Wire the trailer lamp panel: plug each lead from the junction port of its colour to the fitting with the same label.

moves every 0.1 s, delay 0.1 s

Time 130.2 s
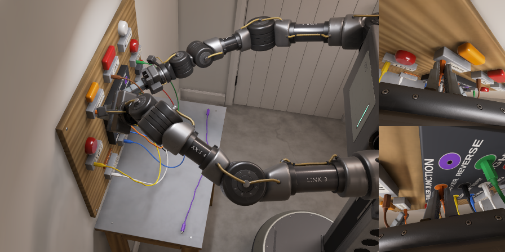C551 R450748481413522456507594534011e569724533 L440720436431555547517450585011e534701367

hold
hold
R501499501 L500499499
R510496505e505497516 L509493493
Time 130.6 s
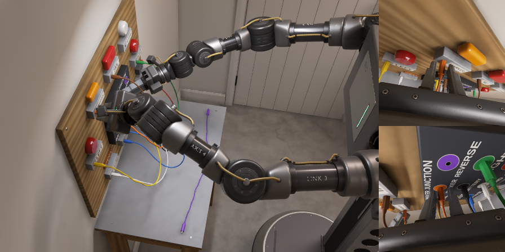C551 R449749481413523456508594534023e569724533 L440720436432556547517450585023e534701368

R519493509 L518488486
R523492512 L525488481
R523491512 L529491478
R522491513 L534495472
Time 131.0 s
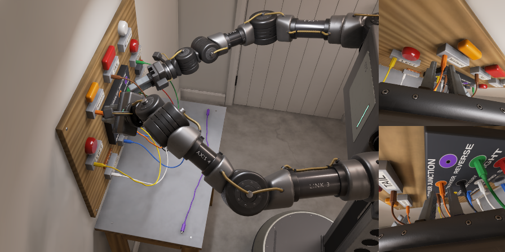C551 R456746485413523457508594534023e572724541 L446717431431556547517450585023e534702361

R523491515 L538498466
R529493517502501500500 L543505464500498500500
R537497520504504499500 L545513466502495500500
R546506523508508497500 L542529477503489500500
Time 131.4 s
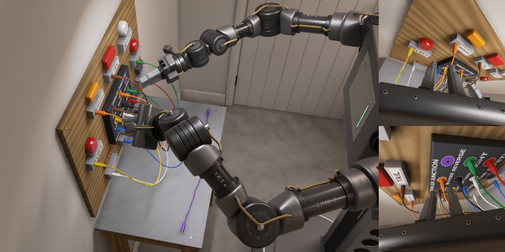C551 R465744491412524458508593535023e578723552 L460717419430555546516450585023e538707345

R551515525511511494500 L534544488505484500500
R551523523513513493500e523496527 L523554501506481500500
R548527522514515493500 L514559509506480500500
R545530519515515493500 L509559513505481500500
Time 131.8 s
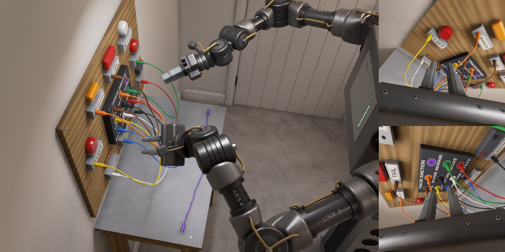C551 R485749499409534475521587545023e589723565 L472733415422552534498444583023e544719336

R544532518515515492500 L508559513504481500500
R542535517515514492500 L510559510502482500500
R540539517514514491500 L514559507500483499500
R537544516514514490500 L517561504496485498500
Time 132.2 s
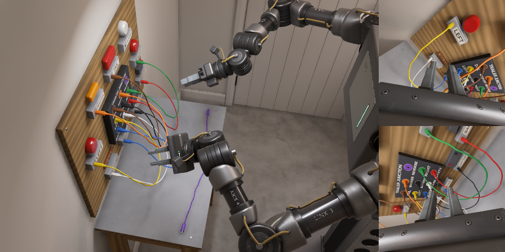C551 R501761506411546500538574555023e593724569 L476755419416551516478440577023e546734343

R533547516514514490500 L519561502493487496500
R530552515514514489500 L522561498490490495500
R526556515513513489500 L524559494488491493500
R524560513512513488500 L527559491485493492500
